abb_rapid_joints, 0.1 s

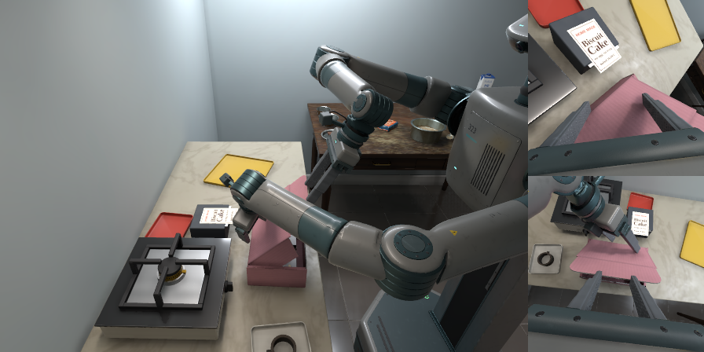R joints 108 13 -91 112 -100 93 105, 585 16 245, 46 -6 -89, -13 -99 0, 60. L joints 84 17 -82 64 -73 73 8, 734 -19 113, -6 -53 -85, -56 -68 46, 110. Torso joints 707. Base. Camera 754 683 740, -5 -83 -55, -100 7 -1
T_ROB_R: MoveAbsJ [107.7,13.3,-91.5,111.9,-100.0,93.5,105.1], vmax, fine, tool0;
T_ROB_R: g_MoveTo 59.6;
T_ROB_L: MoveAbsJ [84.1,17.4,-82.2,64.2,-72.7,72.6,7.6], vmax, fine, tool0;
T_ROB_L: g_MoveTo 110.0;
Set_torso [706.8];
Set_base [0.0,0.0,0.0];

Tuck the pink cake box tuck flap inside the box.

T_ROB_R: MoveAbsJ [107.0,13.1,-92.4,112.9,-101.8,93.4,106.3], vmax, fine, tool0;
T_ROB_L: MoveAbsJ [84.1,17.4,-82.2,64.3,-72.8,72.6,7.6], vmax, fine, tool0;
